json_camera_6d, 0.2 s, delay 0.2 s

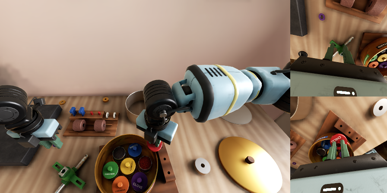R 33 157 430, 0 72 70, 87 34 -36, 14. L -320 168 432, 1 72 69, 100 -1 0, 28. Base. Head 0 44. Camera 555, 0 -72 -69
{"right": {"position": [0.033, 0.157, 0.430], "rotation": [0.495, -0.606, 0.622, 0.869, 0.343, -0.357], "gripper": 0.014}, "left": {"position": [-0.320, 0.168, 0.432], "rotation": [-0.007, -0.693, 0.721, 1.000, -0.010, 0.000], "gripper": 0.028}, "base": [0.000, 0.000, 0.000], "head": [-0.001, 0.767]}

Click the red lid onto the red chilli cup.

{"right": {"position": [0.001, 0.192, 0.408], "rotation": [0.495, -0.603, 0.626, 0.869, 0.344, -0.357], "gripper": 0.007}, "left": {"position": [-0.409, 0.192, 0.408], "rotation": [-0.009, -0.694, 0.720, 1.000, -0.009, 0.004], "gripper": 0.028}, "base": [0.000, 0.000, 0.000], "head": [0.000, 0.767]}
